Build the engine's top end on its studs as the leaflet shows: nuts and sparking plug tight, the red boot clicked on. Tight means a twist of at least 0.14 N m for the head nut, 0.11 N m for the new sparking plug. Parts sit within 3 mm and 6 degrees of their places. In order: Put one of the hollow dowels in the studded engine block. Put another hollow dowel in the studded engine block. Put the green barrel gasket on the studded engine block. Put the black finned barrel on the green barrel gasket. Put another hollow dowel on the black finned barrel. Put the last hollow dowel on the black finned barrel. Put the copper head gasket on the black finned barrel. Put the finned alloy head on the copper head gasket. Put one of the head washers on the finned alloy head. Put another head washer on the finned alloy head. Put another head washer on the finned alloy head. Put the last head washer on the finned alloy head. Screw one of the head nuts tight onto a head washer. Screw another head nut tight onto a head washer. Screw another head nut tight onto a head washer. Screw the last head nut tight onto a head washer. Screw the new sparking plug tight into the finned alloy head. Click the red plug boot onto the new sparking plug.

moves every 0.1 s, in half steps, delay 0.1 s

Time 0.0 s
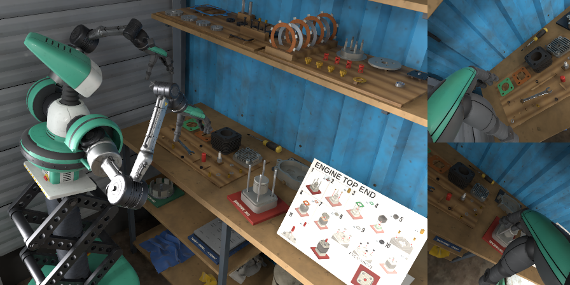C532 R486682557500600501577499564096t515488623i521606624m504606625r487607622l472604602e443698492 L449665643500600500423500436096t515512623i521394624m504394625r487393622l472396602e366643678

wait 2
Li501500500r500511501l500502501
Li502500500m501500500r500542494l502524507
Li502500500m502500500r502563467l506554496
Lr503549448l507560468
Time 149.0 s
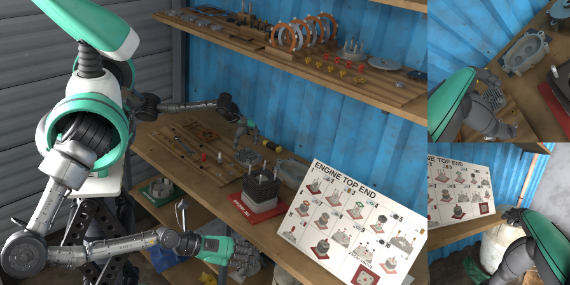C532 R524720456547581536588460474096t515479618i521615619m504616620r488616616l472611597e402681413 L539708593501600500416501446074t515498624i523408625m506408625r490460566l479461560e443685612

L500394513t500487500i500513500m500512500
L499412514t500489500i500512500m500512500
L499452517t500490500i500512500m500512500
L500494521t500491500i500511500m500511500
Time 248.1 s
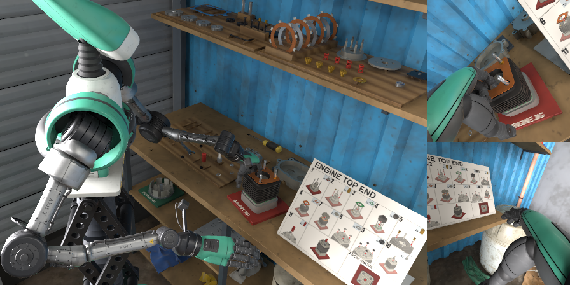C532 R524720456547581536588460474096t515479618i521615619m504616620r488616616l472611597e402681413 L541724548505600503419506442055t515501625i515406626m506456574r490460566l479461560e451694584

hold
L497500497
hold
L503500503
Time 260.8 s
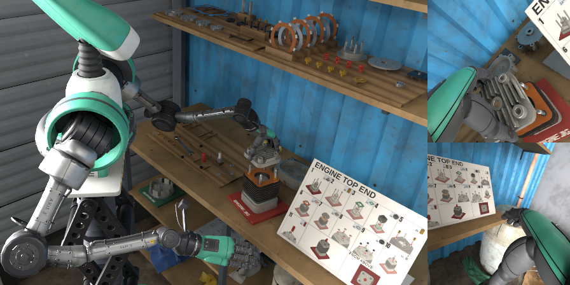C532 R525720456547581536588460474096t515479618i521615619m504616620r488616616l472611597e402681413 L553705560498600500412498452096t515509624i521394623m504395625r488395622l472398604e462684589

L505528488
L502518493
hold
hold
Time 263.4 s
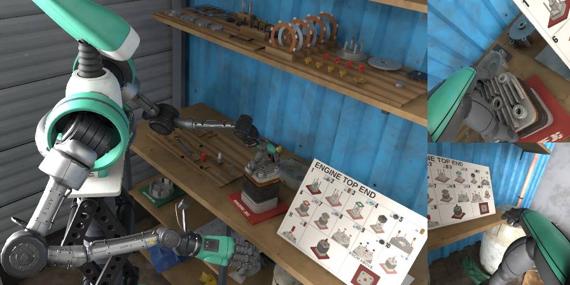C532 R525720456547581536588460474096t515479618i521615619m504616620r488616616l472611597e402681413 L554718558498600499412498452096t515509624i521394623m504395625r487396622l472398604e460687588

L498498501
L498502501
L500504500499500498500
L499506498
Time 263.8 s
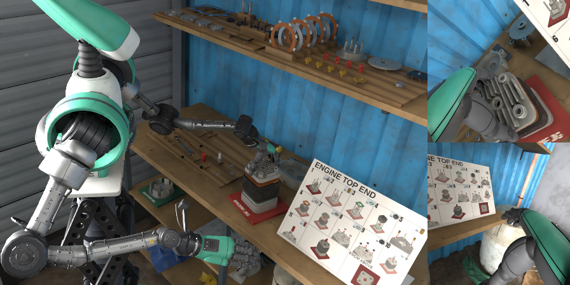C532 R525720456547581536588460474096t515479618i521615619m504616620r488616616l472611597e402681413 L554719558498600499412498452096t515509624i521394623m504395625r487396622l472398604e460687588

L497506500
L497506500
L500504500
L500506500
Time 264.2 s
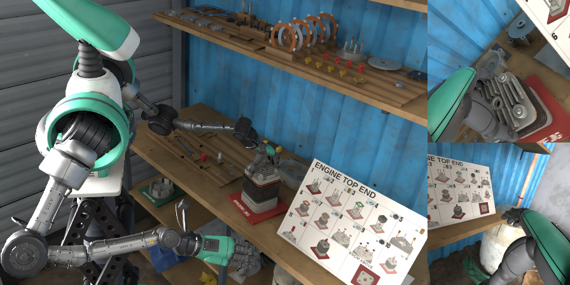C532 R525720456547581536588460474096t515479618i521615619m504616620r488616616l472611597e402681413 L554721558499600498412498452096t515509624i521393623m504395625r487395622l472398604e459687588

L499506498
L499506498
L500502500
Lt498465502r501507501
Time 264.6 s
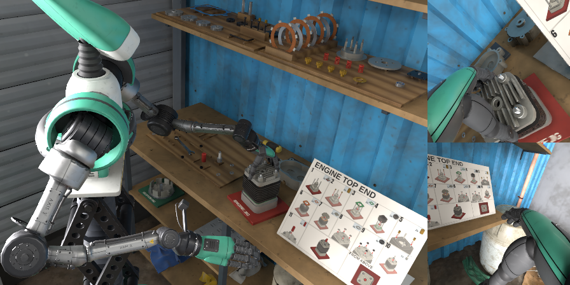C532 R525720456547581536588460474096t515479618i521615619m504616620r488616616l472611597e402681413 L554722558499600498412498452096t515509624i521394623m504395625r487396622l472398604e459688588

hold
hold
L500496500
hold
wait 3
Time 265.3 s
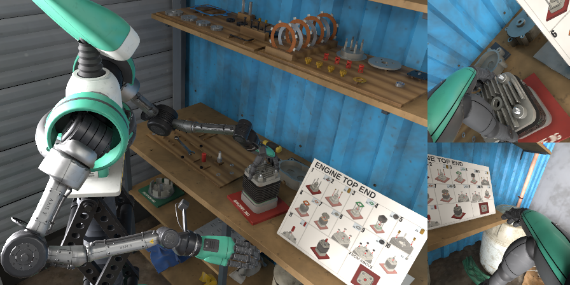C532 R524720456547581536588460474096t515479618i521615619m504616620r488616616l472611597e402681413 L555722558499600498412498452096t515510623i521393623m504395625r487395622l472398604e459688587

Li499517504r501508502
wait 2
L500500500t499476503i499512503m500509501r501506501
Lt500493501i500503501m500503500r500502500
Lt500501500i500499500m500499500r500499500
Li500499499m500498500r500498500l500499499
Lt500501500i500499499m500498500r500498499l500498499
Lt500501500i500498498m500497499r500497499l500497498
Lt500505498i500493496m500494497r500494497l499492495
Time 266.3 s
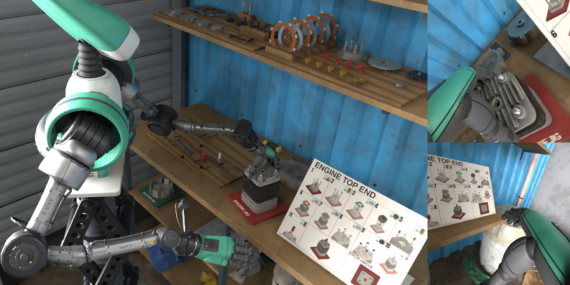C532 R524720456547581536588460474096t515479618i521615619m504616620r488616616l472611597e402681413 L555722558499600498412498452096t515512623i521391622m504392625r487393621l472398603e459688587

Lt500508496m500495497l500493496
Lt500505497i500497498
Li500501501l500497497
Li500503502
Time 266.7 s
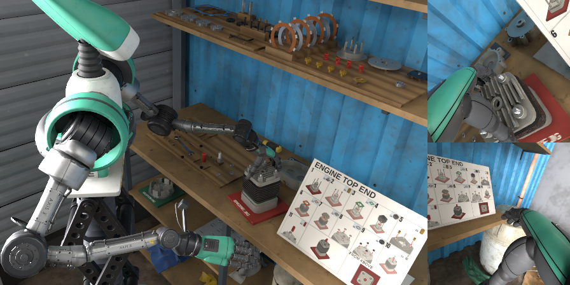C532 R524720456547581536588460474096t515479618i521615619m504616620r488616616l472611597e402681413 L555722558499600498412498452096t515519619i521386619m504387622r487388619l472392599e459688587

hold
Lt500500499m500501500l500499500
hold
hold
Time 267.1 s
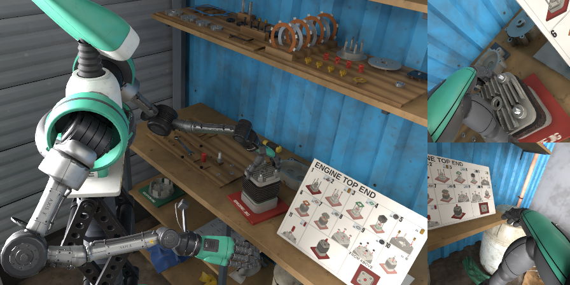C532 R524720456547581536588460474096t515479618i521615619m504616620r488616616l472611597e402681413 L554722558499600498412498452096t515518619i521388621m504388622r487388619l472390598e459688587

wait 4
L498500501
hold
hold
L500496500
L500478500
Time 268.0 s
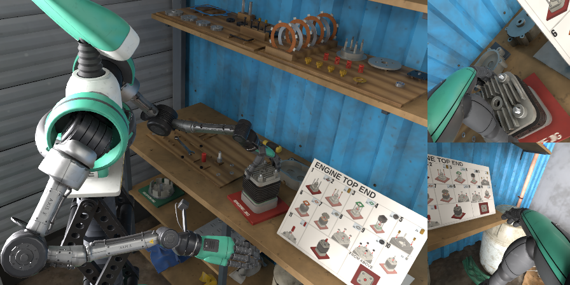C532 R524720456547581536588460474096t515479618i521615619m504616620r488616616l472611597e402681413 L554722558499600498412498452096t515518619i521388621m504388622r487388619l472390598e459688588

L500460500
L500454500
L500462500
L500478500
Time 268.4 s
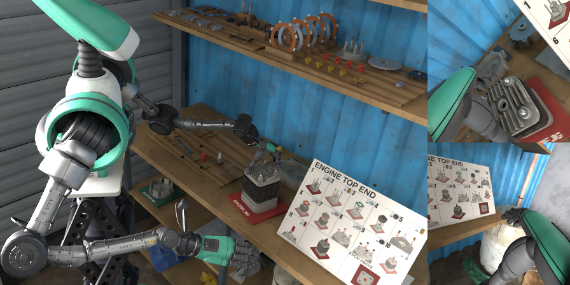C532 R524720456547581536588460474096t515479618i521615619m504616620r488616616l472611597e402681413 L554716558499600498412498452096t515518619i521388621m504388622r487388619l472390598e460687588

L500492500
hold
hold
hold
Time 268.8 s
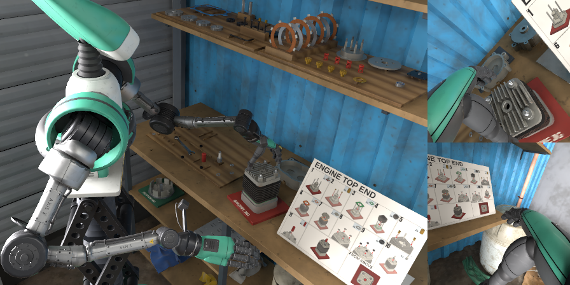C532 R524720456547581536588460474096t515479618i521615619m504616620r488616616l472611597e402681413 L554713558499600498412498452096t515518619i521388621m504388622r487388619l472390598e461686588

Lt500499501i499501501m500507501r500501500
Lt500498502i497503502m500535497r500522502l500506503
Lt500494503i495505502m501558479r501555490l503538508
Li495505502m502552460r502566459l506565488
Lm503530459r502543451l506557462
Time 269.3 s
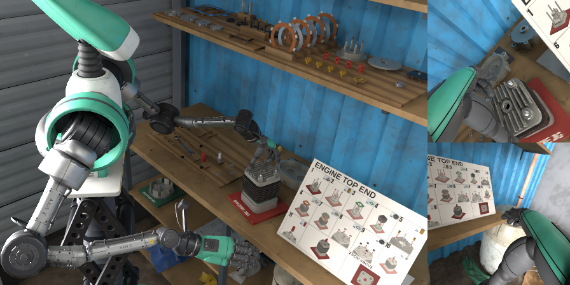C532 R524720456547581536588460474096t515479618i521615619m504616620r488616616l472611597e402681413 L554713558499600498412498452085t515515622i517392623m504438609r488431615l474417607e461686588

Lt500499501r501515466l502529457
Ll502505474
Lm500501497r501500497
Lr501500498l500499497
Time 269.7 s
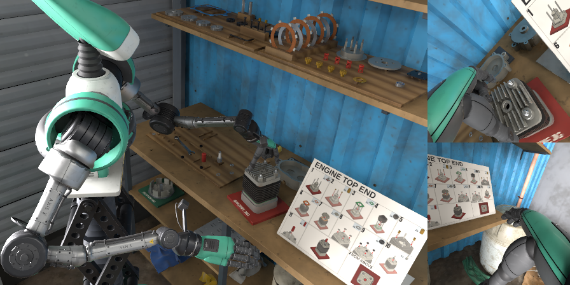C532 R524720456547581536588460474096t515479618i521615619m504616620r488616616l472611597e402681413 L554713558499600498412498452072t515513623i515394623m506456575r490460570l479461561e461686588

Lr500500498l500500498
Lr500500496
hold
L495496504t500495502i500512502
L489490512t500489502i500517500
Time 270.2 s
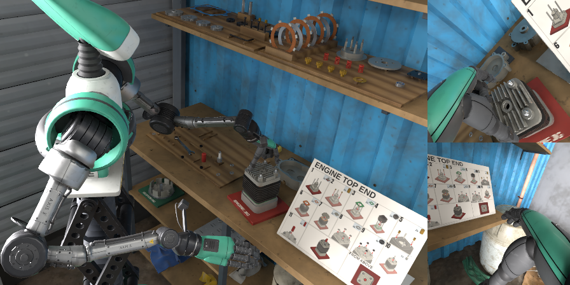C532 R524720456547581536588460474096t515479618i521615619m504616620r488616616l472611597e402681413 L554713558499600498412498452072t515512623i515395624m506456575r490460567l478461559e461686588

L478480527500502500500t500489501i500515496
L462472545500504500500t500489500i500512488
L448474562500504500500t500491495i501512484
L437484574501504502500t500490489i501510488
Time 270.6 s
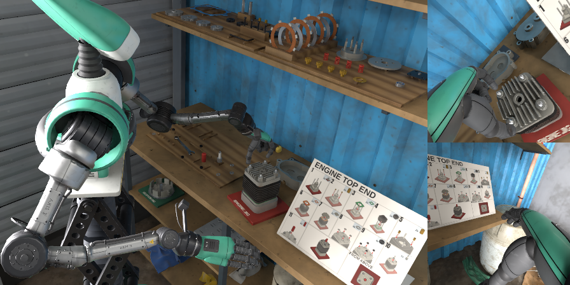C532 R525720456547581536588460474096t515479618i521615619m504616620r488616616l472611597e402681413 L549709565499600498411499454046t515498624i515418616m506456575r490460566l478461559e457687593

L434506580501504502500t501488483i502510494
L435536578500504500500t501490486i501508499e416506568
L439564573500504500500t501489492i501505500
L443584569501504502500t501490498i500502500
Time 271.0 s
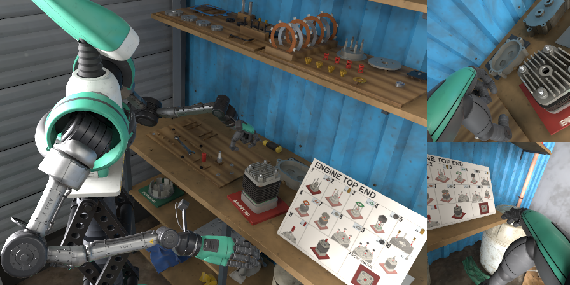C532 R524720456547581536588460474096t515479618i521615619m504616620r488616616l472611597e402681413 L534715583499600499410499456023t516482607i517431607m506456575r490460566l478461559e437689610

L443594566503504500500t500496499i501506498m500500499r500500499
L444598566502504499500t500502500i500501500r500500499
L445598565500504500500t500499500r499500500
L448596562500504500500t500496499i500502499r500500499
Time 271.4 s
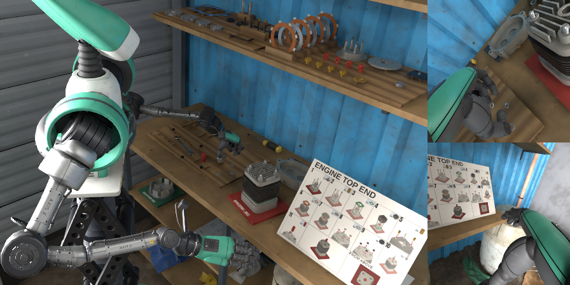C532 R524720456547581536588460474096t515479618i521615619m504616620r488616616l472611597e402681413 L523732595500600500409500459018t517478606i518433607m506456574r490460566l478461559e423689616

L454588554502504499500t500490497i501509496m500500497r500500497l501499498
L464574544t500499500i500499500m500500501r500500501l501500500
L475554529500502500500i499495502
L487536516m500500502r500500502
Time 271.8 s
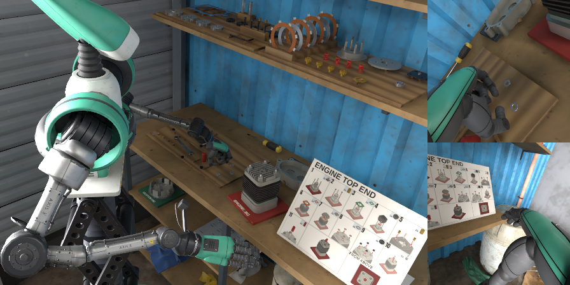C532 R524720456547581536588460474096t515479618i521615619m504616620r488616616l472611597e402681413 L515750606500600500408500461011t517472605i518435606m506456573r490460565l479461559e412686619

L497518505
L497508500
hold
hold
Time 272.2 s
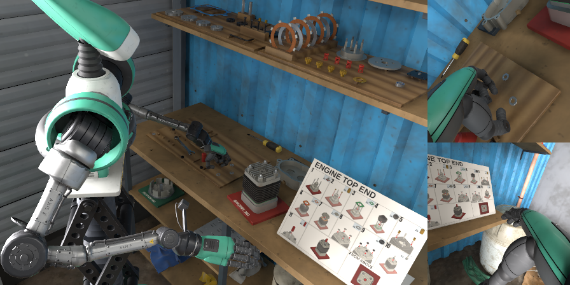C532 R524720456547581536588460474096t515479618i521615619m504616620r488616616l472611597e402681413 L513754607500600500408500461016t517474606i517431607m506456574r490460566l479461559e410686619

hold
L506506495
L508512488
L508522485
L508528485
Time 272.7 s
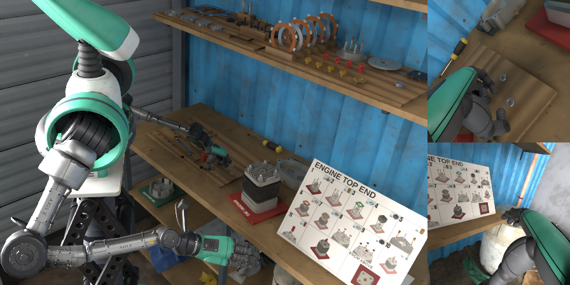C532 R524720456547581536588460474096t515479618i521615619m504616620r488616616l472611597e402681413 L515756605500600500408500461016t517474606i517431607m506456574r490460566l479461559e411688617

L505526490
L503518497
L500510500
hold
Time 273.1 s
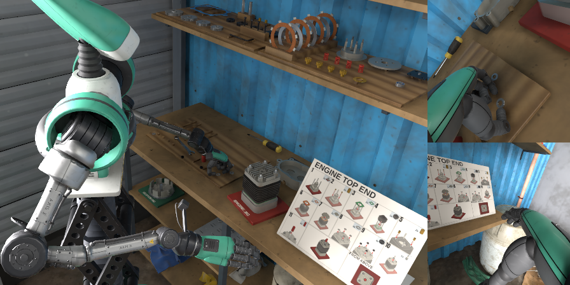C532 R524720456547581536588460474096t515479618i521615619m504616620r488616616l472611597e402681413 L516760604500600500408500461016t517474606i517432607m506456574r490460566l479461559e413690615

hold
hold
L497504500
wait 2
Li500501501
hold
Lt501495500i501504501
Li501505500
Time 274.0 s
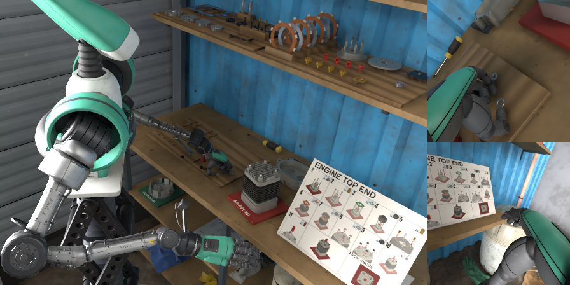C532 R524720456547581536588460474096t515479618i521615619m504616620r488616616l472611597e402681413 L516760604500600500408500461016t517474606i517431607m506456574r490460566l479461559e412690615

hold
Li500505500
hold
Lt500499501i500504501
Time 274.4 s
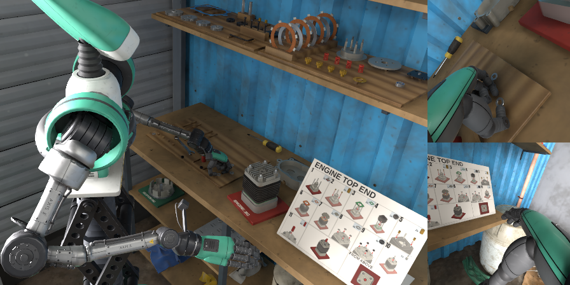C532 R524720456547581536588460474096t515479618i521615619m504616620r488616616l472611597e402681413 L516760604500600500408500461008t518469606i518436607m506456574r490460566l479461559e412690615

Lt500498500i501504500
Lt500497500i501505500
Lt500497500
Lt500499500i499500500
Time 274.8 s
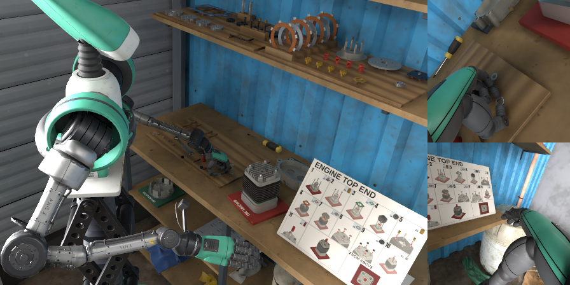C532 R524720456547581536588460474096t515479618i521615619m504616620r488616616l472611597e402681413 L516760604500600500408500461005t518468607i518439608m506457574r490460566l479461559e412690615

Lt500499499i500502499m500500499r500500499
Lt500498498i500504498m500500497r500500497l500500497
L497502500
Lt501497499i501504499m500500497r500500497
Lm500500497r500500497l501499497
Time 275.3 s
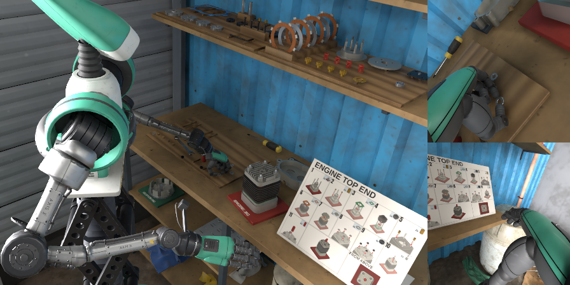C532 R524720456547581536588460474096t515479618i521615619m504616620r488616616l472611597e402681413 L515760604500600500408500461005t517467606i518439607m506456571r490460563l479461557e412690615

Lm500500497r500500497
Lm500500497r500500497
L499500498m500500497r500499498l500499498
L499496498
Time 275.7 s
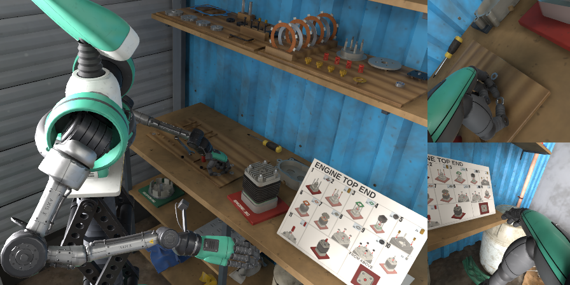C532 R524720456547581536588460474096t515479618i521615619m504616620r488616616l472611597e402681413 L515760604500600500408500461005t518467606i518439608m506456568r490460560l479460554e412690615

L500490500t500496498i500504498m500499498r500499498
L501484502
L500482500
L502480496t500497499i501504499r499498499
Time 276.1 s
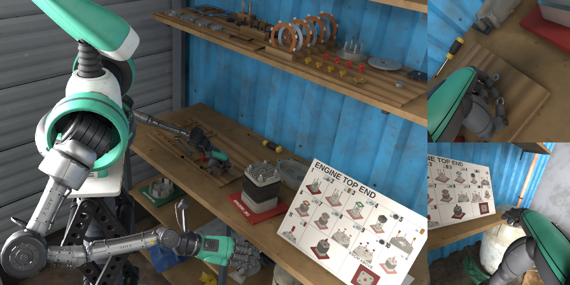C532 R524720456547581536588460474096t515479618i521615619m504616620r488616616l472611597e402681413 L515758604500600500408500461005t518468607i518440608m506455565r490459558l479459553e412689615

L509472489t500498499i500503499r499499500
L516458479500502500500m500501501r500500501l500500501
L524442466500504500500m500501502r500500502
L534430453500504500500t500498500r500500502l500501502
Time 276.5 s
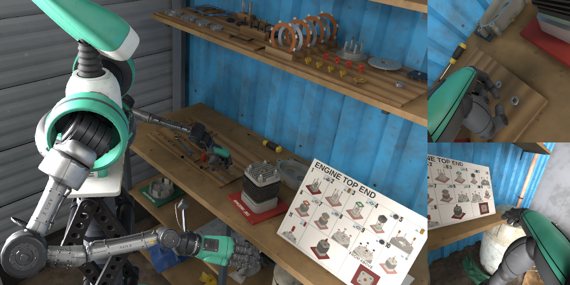C532 R524720456547581536588460474096t515479618i521615619m504616620r488616616l472611597e402681413 L517751601500600500407500462002t518466606i518442607m506456566r490459558l478459553e413689616

L540420442500506500500t500499500i500501500m500500502
L535432449t500497501i500504501m500500508r500501507l501502506
L518464472t500496500l501501505
L506490492500502500500i501504500
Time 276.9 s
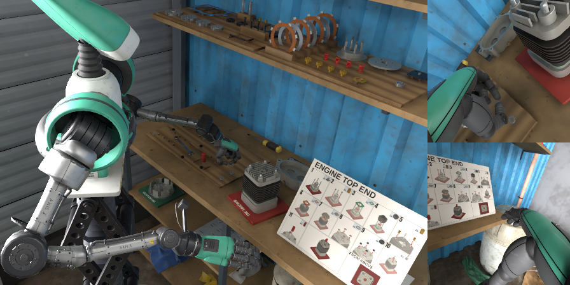C532 R524720456547581536588460474096t515479618i521615619m504616620r488616616l472611597e402681413 L524737590500600500406500465000t518464606i519444608m506457572r490459564l479461558e421690614

Lt500497500i501504500
Lt500497500
Lt500497500i500502500
Lt500496500
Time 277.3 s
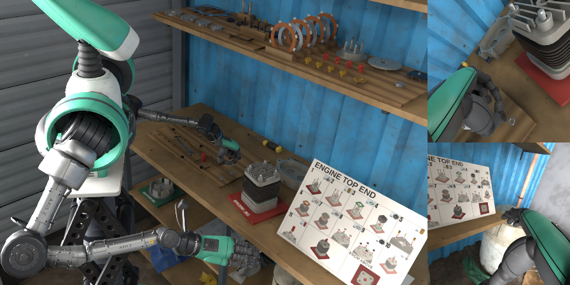C532 R524720456547581536588460474096t515479618i521615619m504616620r488616616l472611597e402681413 L525736590500600500406500466000t518460607i520448608m506456575r490459566l479461560e422691613

L501502504t500499500i500499500
L503504513t500507502i499492500
L505514530500498500500t500513500i498486499
L508526546500496500500t500514499i498486499
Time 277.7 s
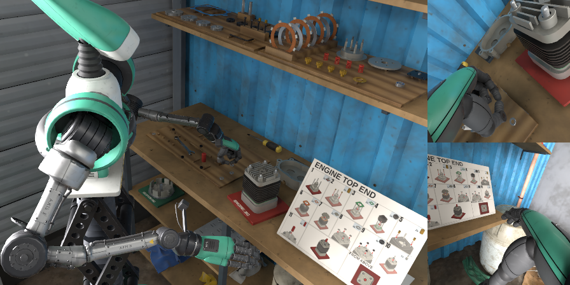C532 R524720456547581536588460474096t515479618i521615619m504616620r488616616l472611597e402681413 L525738593500600501406500465003t518466608i518440608m506456575r490459566l479461560e421690614

L509542560500496500500
L510552570500496500500
L509552566500496500500
L508546553
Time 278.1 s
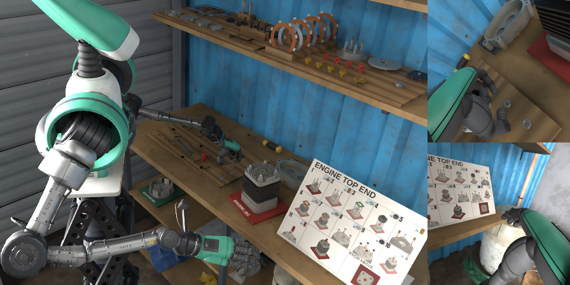C532 R524720456547581536588460474096t515479618i521615619m504616620r488616616l472611597e402681413 L527748606499600500407499462016t518475606i517431608m506456575r490459566l479461560e422689615

L506534532
L503522516
L501512504
L500504503500498500500
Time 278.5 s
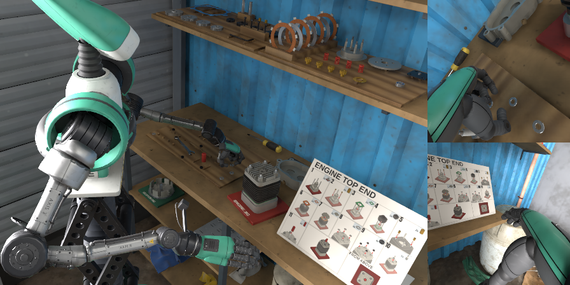C532 R524720456547581536588460474096t515479618i521615619m504616620r488616616l472611597e402681413 L528753611500600500407500462016t518475606i517431608m506456575r490459566l479461560e422689615

L500500500
hold
hold
L502504496
L504510489
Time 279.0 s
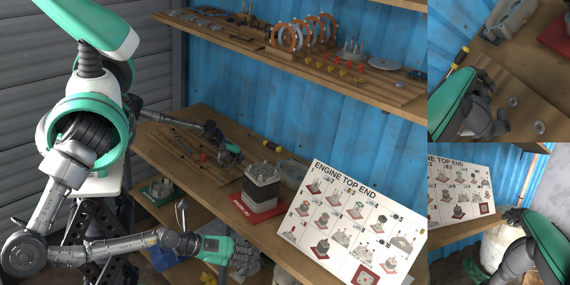C532 R524720456547581536588460474096t515479618i521615619m504616620r488616616l472611597e402681413 L528754611499600500408500461016t518475606i517431608m506456575r490459566l479461560e422690615

L505518485
L507528484
L504528489
L502522496
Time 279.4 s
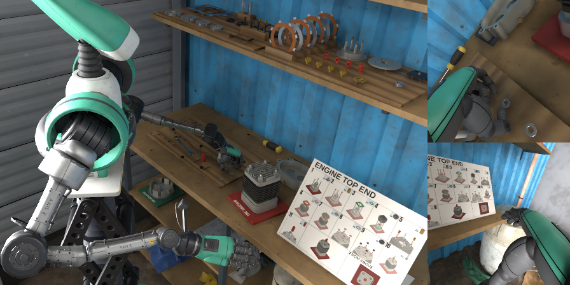C532 R524720456547581536588460474096t515479618i521615619m504616620r488616616l472611597e402681413 L529757608500600500408500461016t518475606i517431608m506456575r490459566l479461560e424691612

L500512500
hold
hold
L500502500
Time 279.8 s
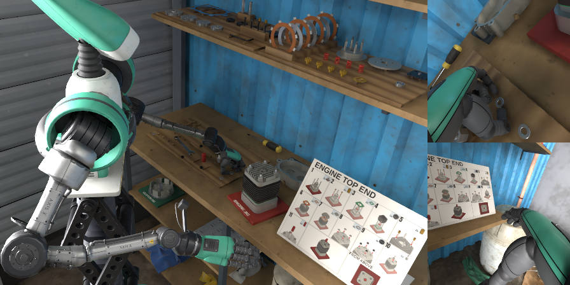C532 R524720456547581536588460474096t515479618i521615619m504616620r488616616l472611597e402681413 L530760608500600500408500461016t518475606i517431607m506456575r490459566l479461560e425692611

L500504500
hold
Li500500501
Lt499500500
L498504501500500500500
Lt500496500i500503501
L498502501t500495500i500504501
Li500504501
L497504500i500505500
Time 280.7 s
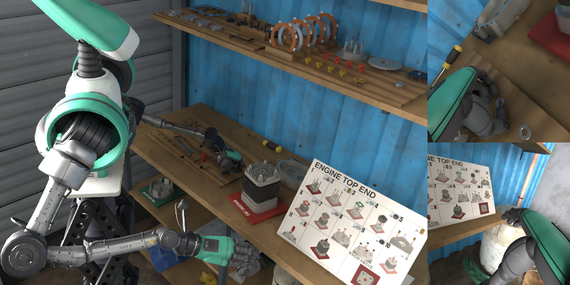C532 R524720456547581536588460474096t515479618i521615619m504616620r488616616l472611597e402681413 L530760608500600500408500461011t517471606i517434608m506456575r490459566l479461560e425692611

Lt500499500i500505500
Lt500499500i500505500
Lt500498500i500505500
L499502498t500497500i500505500
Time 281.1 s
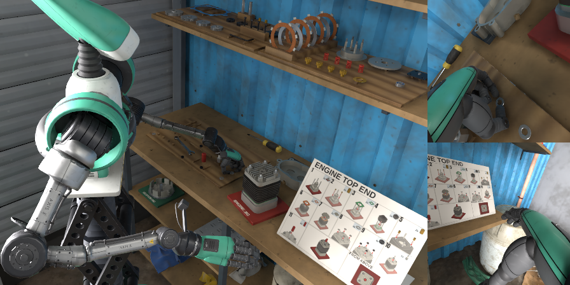C532 R524720456547581536588460474096t515479618i521615619m504616620r488616616l472611597e402681413 L530760608500600500408500461006t517469606i518439607m506456575r490459566l479461560e425692611

Lt500497500
L499504498
Lt501499499m500500499r500500499l500500499
L499504498t501498498i501504498m500500497r500500497l500500497
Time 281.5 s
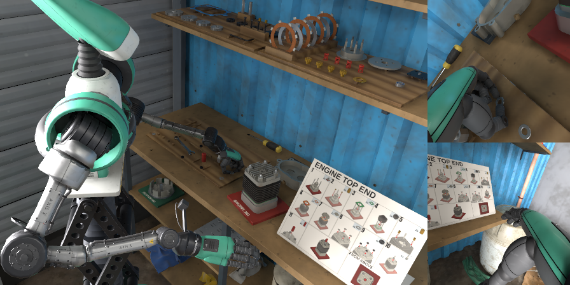C532 R524720456547581536588460474096t515479618i521615619m504616620r488616616l472611597e402681413 L530760608500600500408500461004t517468607i518440608m506456575r490459566l479461560e425692611

hold
Lt500496498m500500497r500500497l501500497
L499502498m500500497r500500497
Lm500500497r500500497l501499498
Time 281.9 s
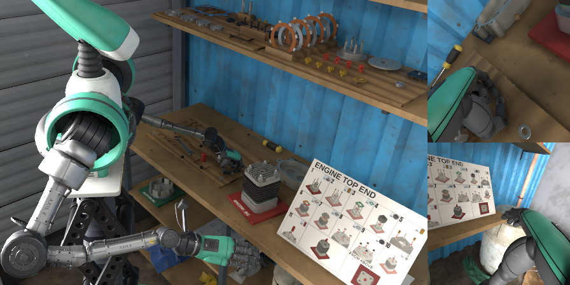C532 R524720456547581536588460474096t515479618i521615619m504616620r488616616l472611597e402681413 L530760608500600500408500461004t518468606i518440607m507456571r490459563l479461556e425692610

Lm500500497r500500497l500499498
hold
L499498498m500500497r500499498l500499498
L499492498
L500486500
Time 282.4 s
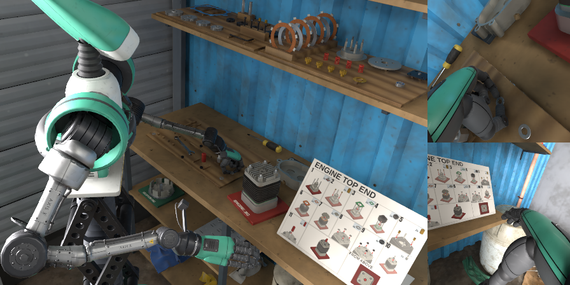C532 R524720456547581536588460474096t515479618i521615619m504616620r488616616l472611597e402681413 L530760608500600500408500461004t517467606i518440608m507456567r490459559l479460553e424692611

L500482500i500505498m500499498r499499499
L500476497
L502468490500502500500t500497498i501504498
L507450478t500498499i501503499m500500501
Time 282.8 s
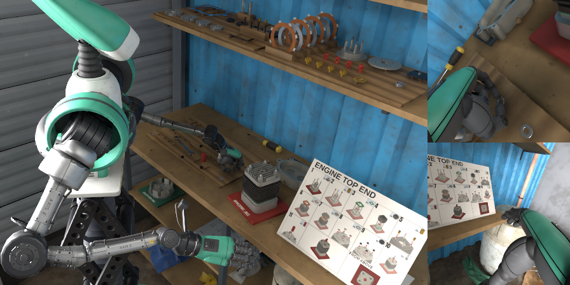C532 R524720456547581536588460474096t515479618i521615619m504616620r488616616l472611597e402681413 L530757607500600500408500461005t517467606i518440608m507455564r490458558l479459553e424692612

L513430460500504500500m500501502r500500501l500500501
L519412442500504500500m500501503
L523404425500506500500r500501502l500501502
L526404413500508500500i500504498
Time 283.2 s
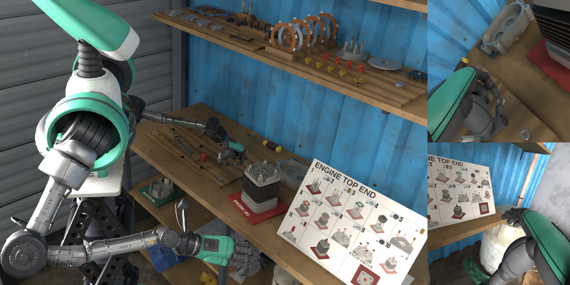C532 R524720456547581536588460474096t515479618i521615619m504616620r488616616l472611597e402681413 L532743600500600500407500464004t517467607i519440608m507456566r490458559l478459553e426691612

L527406409498508501500t500497499i500505498l501500500
L529412404498508501500t500496498m500500499r500499499
L528422406500508500500r500499498l501499499e567496467
L524438417500508500500m500499498l500499499
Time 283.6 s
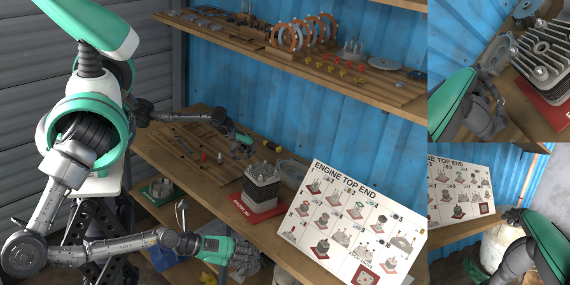C532 R524720456547581536588460474096t515479618i521615619m504616620r488616616l472611597e402681413 L537723581500600500405500469004t517468607i518441608m507456567r490459560l479460554e436692606

L520456433500506500500l500500499
L515476453r500499499l500500499
L508492472498502501500
L502500487
